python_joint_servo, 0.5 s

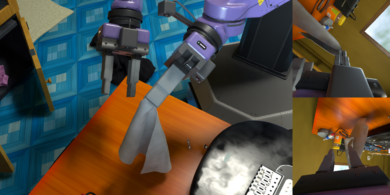R joints 65 32 125 74 41 55 153, 760 -151 889, 75 36 -55, -58 75 -31, 41. L joints 113 -12 37 54 38 36 39, 786 -56 961, 96 -15 -25, 29 40 87, 2. Torso joints 621. Camera 1127 122 1480, -52 -30 -80, -52 86 2
right.servo_j([1.129, 0.559, 2.187, 1.296, 0.710, 0.953, 2.668])
right.gripper.move(0.041)
left.servo_j([1.978, -0.210, 0.639, 0.934, 0.656, 0.632, 0.679])
left.gripper.move(0.002)
torso.move(0.621)

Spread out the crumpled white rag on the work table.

right.servo_j([0.839, 0.338, 2.503, 1.371, 0.306, 0.985, 3.041])
left.servo_j([1.900, -0.337, 0.678, 0.740, 0.799, 0.959, 0.410])
left.gripper.move(0.000)
torso.move(0.619)
